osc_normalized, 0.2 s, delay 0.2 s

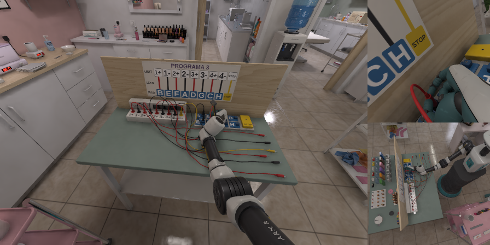R 799 -264 48, 86 21 -46, 24 -97 0, 0, tips 18 37 105, 19 57 108, 7 45 63, -10 44 55, -22 42 50. Base. Head -6 35. Camera 143 -11 567, 74 -8 -67, -10 -99 1

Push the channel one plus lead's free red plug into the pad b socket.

[0.000, -0.001, 0.005, 0.000, 0.000, 0.000, 1.00, -0.016, -0.075, 0.077, -0.024, 0.068, 0.085, 0.000, 0.000, 0.000, 0.000, 0.000, 0.000, 0.000, 0.000, 0.000, 0.000, 0.000, 0.000, 0.000, 0.000]
